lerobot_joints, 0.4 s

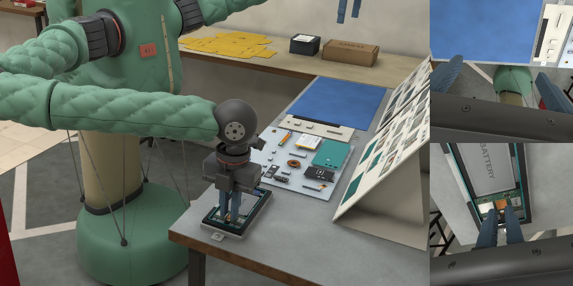R joints 98 63 -99 97 -87 87 -65, 792 -459 38, 0 0 -100, 99 17 0, 13. L joints 119 56 -95 106 -69 104 -128, 696 314 316, 0 0 -100, 0 -100 0, 110. Torso joints 488. Camera 1211 -1103 600, -52 72 -46, 80 60 3
{"right_j1.pos": 98.2, "right_j2.pos": 62.7, "right_j3.pos": -99.2, "right_j4.pos": 97.2, "right_j5.pos": -87.0, "right_j6.pos": 87.4, "right_j7.pos": -65.4, "right_grip.pos": 12, "left_j1.pos": 119.1, "left_j2.pos": 56.3, "left_j3.pos": -94.7, "left_j4.pos": 106.2, "left_j5.pos": -69.1, "left_j6.pos": 104.0, "left_j7.pos": -128.1, "left_grip.pos": 100, "t1.pos": 488.0}

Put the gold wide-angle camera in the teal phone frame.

{"right_j1.pos": 99.9, "right_j2.pos": 59.1, "right_j3.pos": -98.4, "right_j4.pos": 105.5, "right_j5.pos": -85.5, "right_j6.pos": 88.6, "right_j7.pos": -54.1, "right_grip.pos": 18, "left_j1.pos": 119.0, "left_j2.pos": 56.5, "left_j3.pos": -94.7, "left_j4.pos": 106.5, "left_j5.pos": -69.2, "left_j6.pos": 103.8, "left_j7.pos": -128.1, "left_grip.pos": 100, "t1.pos": 490.8}
